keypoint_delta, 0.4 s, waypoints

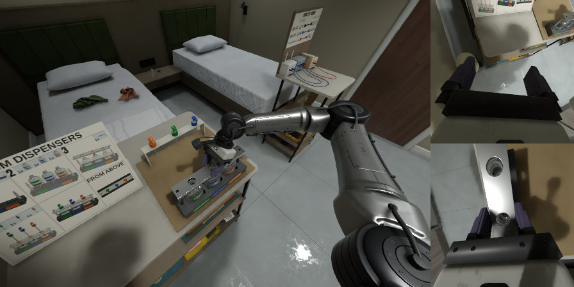R -16 474 321, -40 85 -34, -64 0 77, 46. L -394 296 -266, -15 63 76, 97 -7 25, 94. Base. Head -49 47. Camera 623, 0 74 68, 100 0 0

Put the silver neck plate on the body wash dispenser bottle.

R501510500492501508505501493 L500500500 B500500500
